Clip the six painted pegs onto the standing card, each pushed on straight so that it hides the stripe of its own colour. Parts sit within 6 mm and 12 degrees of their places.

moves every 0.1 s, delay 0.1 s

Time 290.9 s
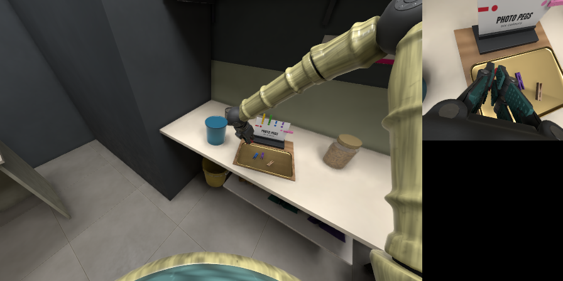C539 R554630421549583527548500412007e583502335

R501487540498536498500
R503489540499535495500
R504490539500534493500
R505491537501531491500
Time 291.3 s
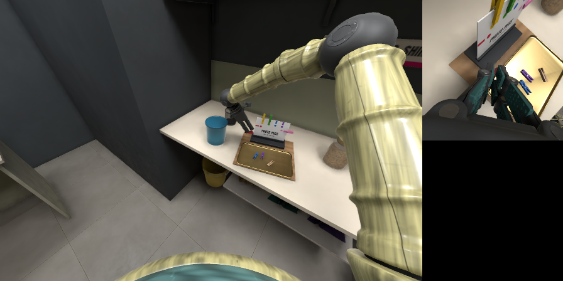C539 R555625438559580494495496400006e568518348

R506492533501527490500
R506494525501520491500
R507497516501513493500
R506498507501506496500
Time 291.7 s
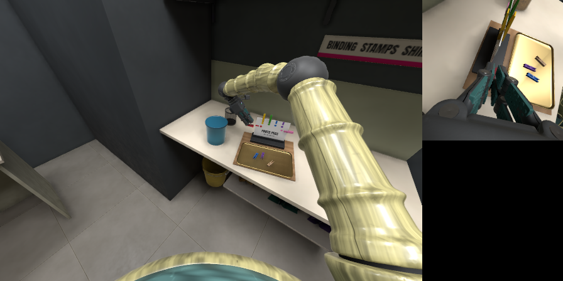C539 R557622449563574475464499407006e556536357

hold
R501499500500500499500
hold
hold
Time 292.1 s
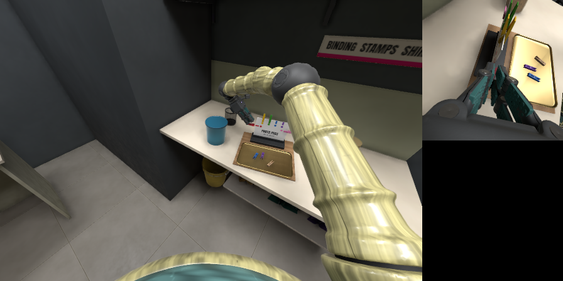C539 R558622450564573474462500407006e555537357

R505500499
R510500497
R513500495
R513500495
